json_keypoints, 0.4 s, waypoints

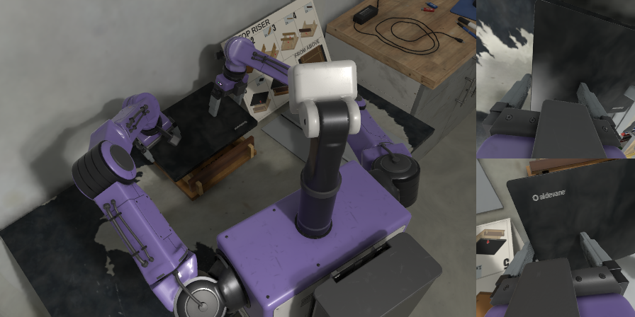R 654 -147 140, 9 25 -97, -20 95 22, 94. L 611 92 140, 17 -20 -97, 15 -96 22, 94. Base. Camera -249 314 1113, 55 -30 -77, -52 -85 -4
{"right": {"points": [643.6, -176.1, 255.9, 665.7, -201.0, 127.3, 642.6, -92.3, 152.9]}, "left": {"points": [590.3, 115.4, 256.2, 619.6, 37.0, 153.0, 602.7, 146.9, 127.7]}, "base": [0.0, 0.0, 0.000]}

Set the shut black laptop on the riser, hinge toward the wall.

{"right": {"points": [639.2, -167.9, 250.9, 661.7, -188.5, 121.6, 637.9, -80.8, 150.6]}, "left": {"points": [587.6, 108.1, 251.3, 617.1, 26.7, 150.6, 601.4, 135.9, 122.1]}, "base": [-0.3, 0.0, 0.001]}
